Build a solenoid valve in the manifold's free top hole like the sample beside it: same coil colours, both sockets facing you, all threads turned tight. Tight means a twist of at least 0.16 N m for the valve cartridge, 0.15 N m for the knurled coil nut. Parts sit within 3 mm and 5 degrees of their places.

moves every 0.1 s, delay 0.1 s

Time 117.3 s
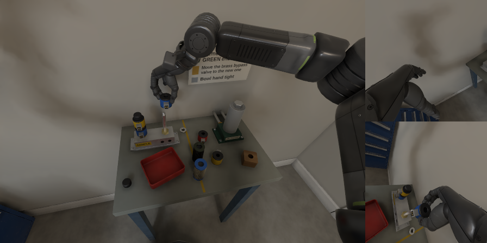C544 R488571352500600500415500552032t515521624i523568625m506568625r490543556l478542551e582528312 L388529312500600500521500402096t515512623i521394624m504394625r487393622l472396602e369534237 E488538

R497510496500494501500
R500511498
R501507499500499500500
R501503499
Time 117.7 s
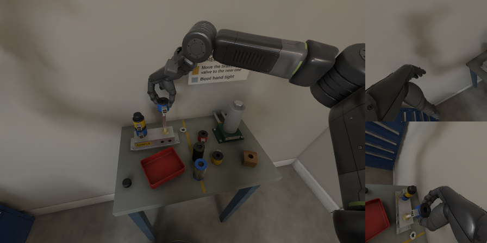C544 R486575351500600500411500545032t515521624i523568625m506568625r490543556l478542551e581532314 L388529311500600500521500402096t515512623i521394624m504394625r487393622l472396602e369534237 E488538

hold
hold
Rt501522494m500490497
hold
hold
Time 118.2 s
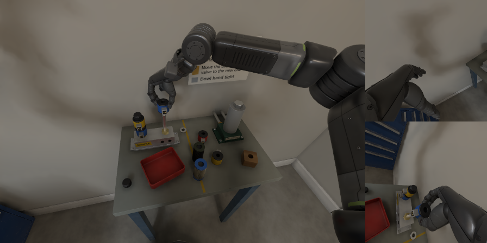C544 R486576351500600500411500545032t515521624i523568625m506568625r490543556l478542551e581532314 L388529311500600500521500402096t515512623i521394624m504394625r487393622l472396602e369534237 E488538

R501499499
R500501500500501500500
R500503500
R501504499e499498500
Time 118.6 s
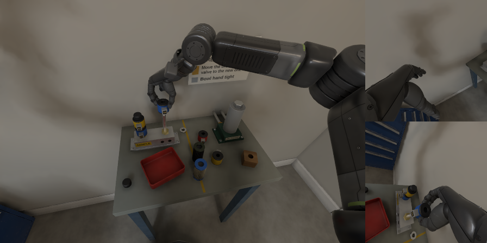C544 R486576351500600500411500545032t515522624i523568625m507569625r490543556l478542551e581532314 L388529311500600500521500402096t515512623i521394624m504394625r487393622l472396602e369534237 E488538

R501504499
R502504499500500500500
R501504499
R502505499
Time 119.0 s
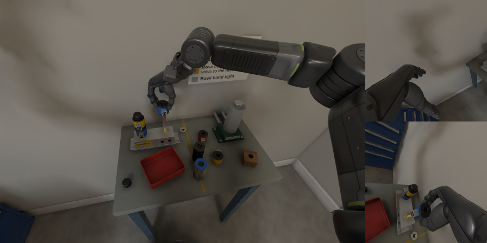C544 R486578351500600500411500546032t515522624i523568625m507569625r490543556l478542551e581532314 L388529311500600500521500402096t515512623i521394624m504394625r487393622l472396602e369534237 E488538

R501505499
R501505500
R501504499
R501504499
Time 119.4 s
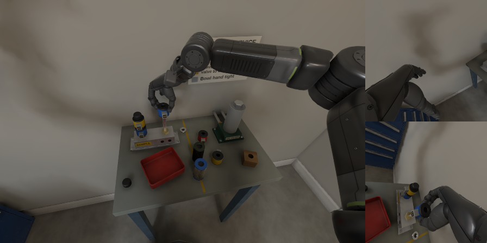C544 R485581351500600500411500546032t515522624i523568625m507569625r490543556l478542551e581533314 L388529311500600500521500402096t515512623i521394624m504394625r487393622l472396602e369534237 E488538

R501503499
hold
R501498500
hold
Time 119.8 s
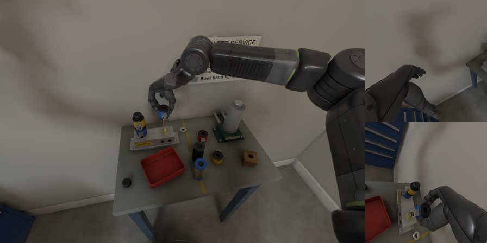C544 R485582351500600499411501546032t515522624i523568625m507569625r490543556l478542551e581534314 L388529311500600500521500402096t515512623i521394624m504394625r487393622l472396602e369534237 E488538

hold
R501501500
R501504499
R501512499
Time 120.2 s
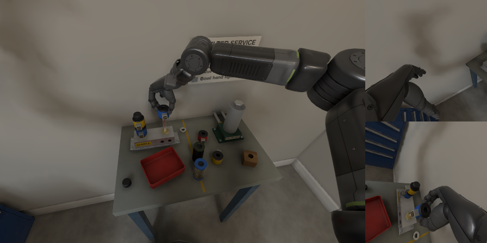C544 R485583351500600499411500546032t515522624i523568625m507569625r490543556l478542551e581534314 L388529311500600500521500402096t515512623i521394624m504394625r487393622l472396602e369534237 E488538

R501520499
R501526499
R501527500e500510502
R501527500
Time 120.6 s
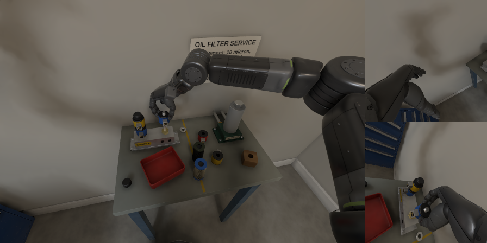C544 R485592351500600499411500546032t515522624i523568625m507569625r490543556l478542551e581538315 L388529311500600500521500402096t515512623i521394624m504394625r487393622l472396602e369534237 E488538

R501524499
R501519499
R501513500
R501506500
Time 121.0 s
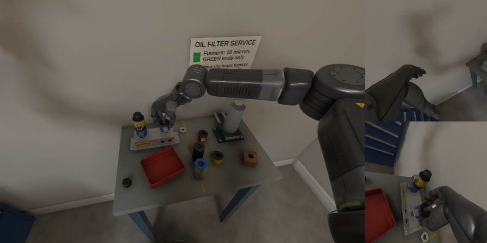C544 R485600351500600499411500546032t515521624i523568625m507569625r490543556l478542551e581541316 L388529311500600500521500402096t515512623i521394624m504394625r487393622l472396602e369534237 E488538

hold
R501500500t503522495i499490498
hold
hold
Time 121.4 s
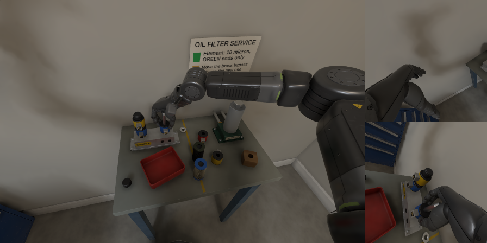C544 R485602351500600500411500546032t515521624i524568625m507569625r490543556l478542551e581542316 L388529311500600500521500402096t515512623i521394624m504394625r487393622l472396602e369534237 E488538

hold
R501499499
hold
R501500499t501517496i499492498m499492497
Rt500506499i500497499m500497499
Rt500499500i500501500m500501500
Rt500499500
Rt500498500i500502500m500502500
Rt500498500i500503500m500502500
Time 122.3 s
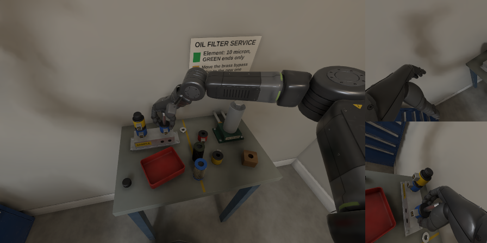C544 R485602351500600500411500546036t516519625i524570625m507570625r490543556l478542551e581543316 L388529311500600500521500402096t515512623i521394624m504394625r487393622l472396602e369534237 E488538

Rt500495500i500507500m500507500r500499501l500499501
Ri500507500m500507500r500500503l500500503
Rt500498500r500499505l500499504
Rr500497505l501498506
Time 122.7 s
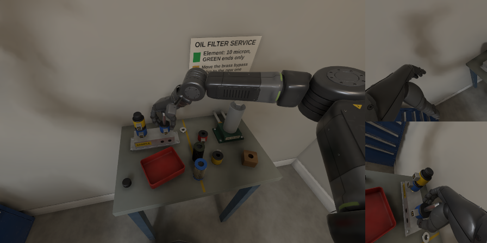C544 R486602351500600500411500546047t515515625i524577625m507577625r490543559l478542553e581543316 L388529311500600500521500402096t515512623i521394624m504394625r487393622l472396602e369534237 E488538

Rr500498505l501498503
R501496499r500499504
R502493499l500500502
R501484499r500500502
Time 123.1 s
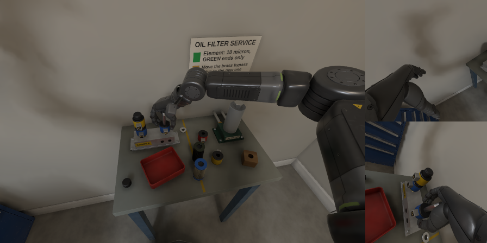C544 R486601351500600500411500546047t515515625i524578625m507578625r490540564l478540557e581542316 L388529311500600500521500402096t515512623i521394624m504394625r487393622l472396602e369534237 E488538

R501475499r500500502
R501465500e500483497
R503462501e501481496
R507463504l501499501
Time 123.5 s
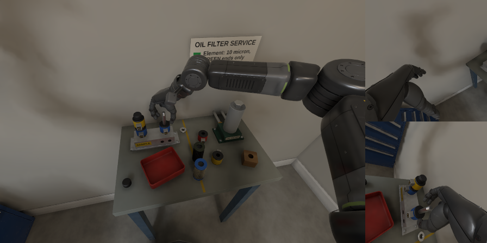C544 R486591351500600500411500546047t515515625i524578625m507578625r490540566l478540559e582539315 L388529311500600500521500402096t515512623i521394624m504394625r487393622l472396602e369534237 E488538

R512468507
R519474513
R523482515
R519490512
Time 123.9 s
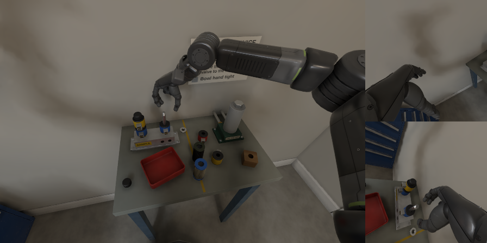C544 R491580355500600500411500546047t515515625i524578625m507578625r490540566l479539560e584534314 L388529311500600500521500402096t515512623i521394624m504394625r487393622l472396602e369534237 E488538

R512495507
hold
R502499500
hold
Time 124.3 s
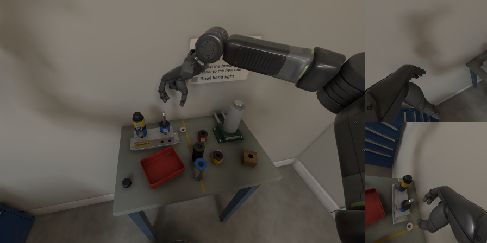C544 R495578357500600500411500546047t515515625i524578625m507578625r490540566l479539560e586535313 L388529311500600500521500402096t515512623i521394624m504394625r487393622l472396602e369534237 E488538

hold
Ri499500500
Rt500498500i499504501m499496498
Rt499489501i496513502m498480487
Rt500479500i495519500m499471472
Rt500476498i494520498m501472458
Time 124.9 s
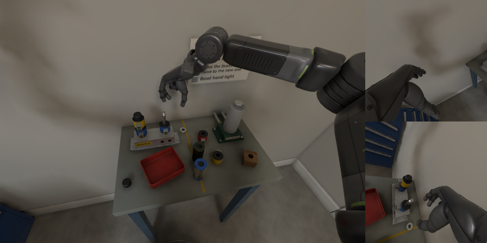C544 R495578357500600500411500546051t515509625i522587627m505565618r490540566l479539560e586535313 L388529311500600500521500402096t515512623i521394624m504394625r487393622l472396602e369534237 E488538

Rt500483498i494516497m502485464
Rt500491498m501495478
Ri498503499
Rm500500497
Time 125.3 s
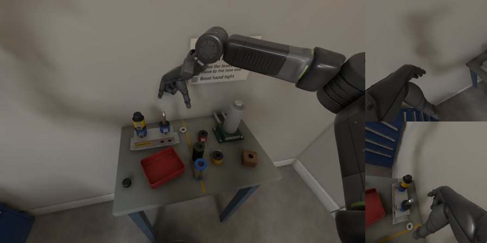C544 R495578357500600500411500546071t515488623i515605624m506544576r490540566l479539560e586535313 L388529311500600500521500402096t515512623i521394624m504394625r487393622l472396602e369534237 E488538

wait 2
R502500500500501500500t500510502i500495502
R502502500500502500500t500516501i500489501
R504507501499506501500t500515499i500489501
R505513502498509502500t500511494i500488497
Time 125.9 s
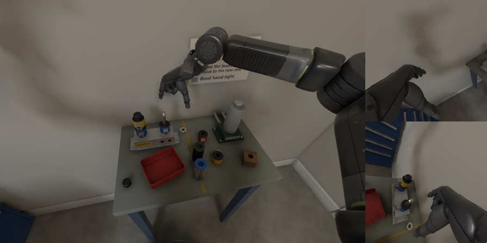C544 R495579357500600499412500547060t515496625i515600625m506544575r490540566l479539560e586535313 L388529311500600500521500402096t515512623i521394624m504394625r487393622l472396602e369534237 E488538

R507520503497513503500t500510488i500488489e507505498
R508525504496516503500t501511485i501486483e506503498
R509527504496518504500t501510488i501489486
R508527504496518504500t500505493i500497493
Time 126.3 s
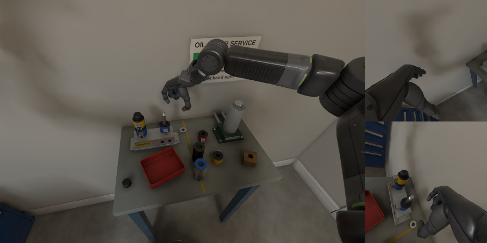C544 R497586359497600496421500561035t516512614i515581615m506544575r490540566l479539560e589536312 L388529312500600500521500402096t515512623i521394624m504394625r487393622l472396602e369534237 E488538

R508527505496518504500t500504497i500497498
R509527505496519504500
R509528504497519505500
R509528504497519505500
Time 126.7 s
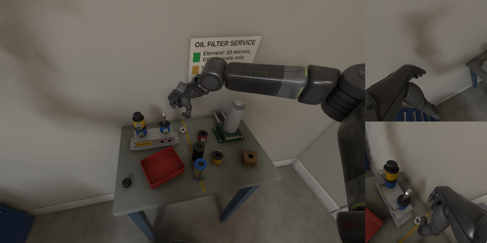C544 R499597361490599492438500579026t516519607i516576608m506544575r490540566l479539560e591540312 L388529311500600500521500402096t515512623i521394624m504394625r487393622l472396602e369534237 E488538

R508527504497518505500
R509527504498518505500e502511500
R508526503498517505500
R507522503498516504500
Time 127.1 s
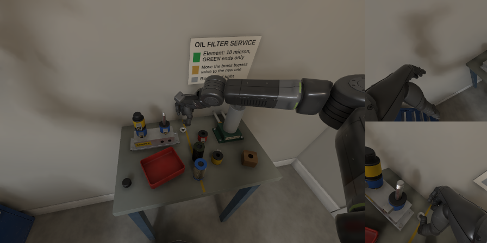C544 R502608363481598491459500591025t516519606i516575608m506544575r490540566l479539560e592545312 L388529311500600500521500402096t515512623i521394624m504394625r487393622l472396602e369534237 E488538

R506516502498512503500
R504509501499507502500
R502503501500503501500
hold
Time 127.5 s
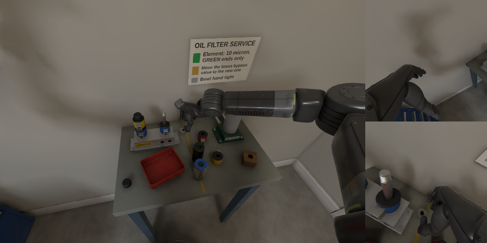C544 R504616364475597493475501597025t516519606i516575608m506544575r490540566l479539560e593549312 L388529312500600500521500402096t515512623i521394624m504394625r487393622l472396602e369534237 E488538

hold
hold
R501501499
R501504499
R500511499
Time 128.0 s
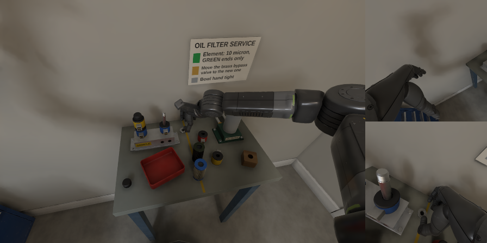C544 R504616364475597493476501597025t516519606i516575608m506544575r490540566l479539560e592550312 L388529312500600500521500402096t515512623i521394624m504394625r487393622l472396602e369534237 E488538

R500517499501500500500
R500521499
R501520499
R501513500
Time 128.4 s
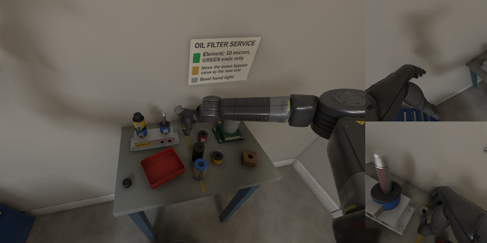C544 R504623364475597494476500597025t516519606i516575608m506544575r490540566l479539560e592554312 L388529312500600500521500402096t515512623i521394624m504394625r487393622l472396602e369534237 E488538

R501507499
hold
hold
hold
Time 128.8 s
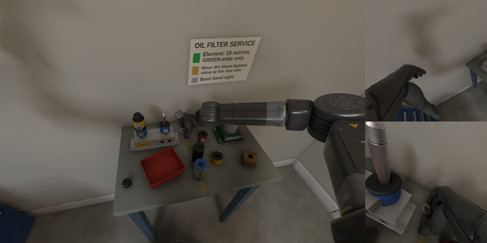C544 R504627364475597494476500597025t516519606i516575608m506544575r490540566l479539560e591556313 L388529312500600500521500402096t515512623i521394624m504394625r487393622l472396602e369534237 E488538

hold
R501499500
R501500500
hold
R500501499t500501500i500497500
Rt501504500i501495500
hold
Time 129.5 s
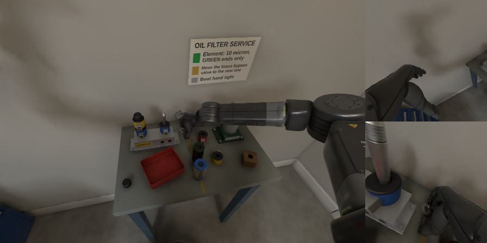C544 R504627364475597494476500597024t516520606i516574608m506544575r490540566l479539560e591556313 L388529312500600500521500402096t515512623i521394624m504394625r487393622l472396602e369534237 E488538

Ri501495500
Ri500495500
Ri500495500
R501500500t500503500i500495500
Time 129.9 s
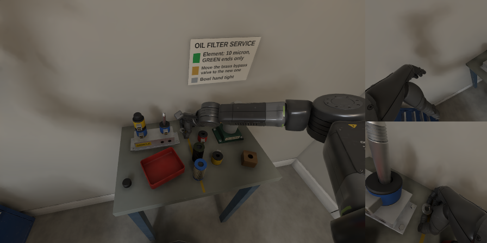C544 R504627364475597494476500597018t517523606i517568608m506544575r490540566l479539560e591556313 L388529312500600500521500402096t515512623i521394624m504394625r487393622l472396602e369534237 E488538

Rt500504500i501495500
Rt499501500i500499500
Rt500502499i501498498m500500499r500500499l500500499
Rt500503499i501497498m500500497r500500497l500500497
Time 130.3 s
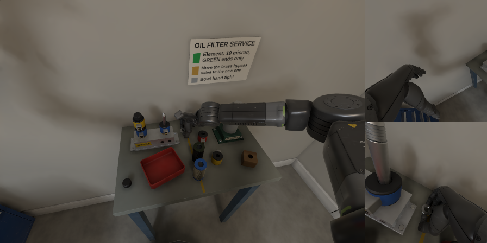C544 R504627364475597494476500597015t517524606i518565608m506544574r490540566l479539560e591556313 L388529312500600500521500402096t515512623i521394624m504394625r487393622l472396602e369534237 E488538

R501500499l501500497
Rt500503500i500495499m500500497r500500497
Ri500495499m500500497r500500497l501501497
Rm500500497
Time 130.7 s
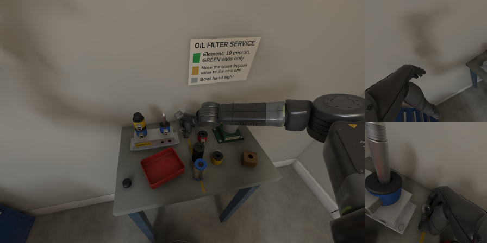C544 R504627364475597494476500597014t518526606i518565608m506544571r490540563l479539557e591556313 L388529312500600500521500402096t515512623i521394624m504394625r487393622l472396602e369534237 E488538

Rt500502499m500500497r500500497
Ri501495498m500500497r500500497l500501498
hold
Rm500500497r500501498
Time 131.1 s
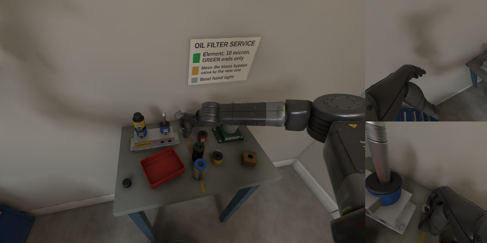C544 R504627364475597494476500597014t518526607i517565608m506544568r490540560l479540554e591556313 L388529312500600500521500402096t515512623i521394624m504394625r487393622l472396602e369534237 E488538

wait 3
R501499499m500501500r499501499l500501499
R501496499
R501492499
R500484500t499501499i500496499l500499500
